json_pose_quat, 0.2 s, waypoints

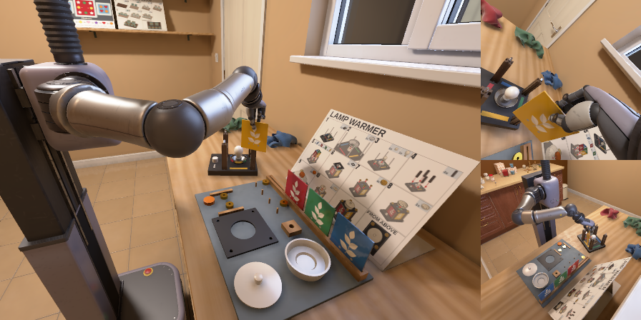R 538 -68 217, 11 9 -99, 72 68 14, 0, tips 13 34 104, 21 43 105, 5 43 105, -8 35 48. Base. Camera 232 -715 458, 33 82 -47, 93 -36 2
{"arm": {"position": [0.538, -0.068, 0.217], "rotation": [0.031, 0.396, 0.915, 0.065], "gripper": 0.000, "thumb": [0.013, 0.034, 0.104], "index": [0.021, 0.043, 0.105], "middle": [0.005, 0.043, 0.105], "ring": [-0.008, 0.035, 0.048]}, "base": [0.000, 0.000, 0.000]}

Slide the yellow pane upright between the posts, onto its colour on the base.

{"arm": {"position": [0.515, -0.028, 0.236], "rotation": [0.016, 0.242, 0.967, 0.074], "thumb": [0.017, 0.064, 0.086], "index": [0.016, 0.029, 0.097], "middle": [0.004, 0.026, 0.094], "ring": [-0.008, 0.036, 0.047]}}
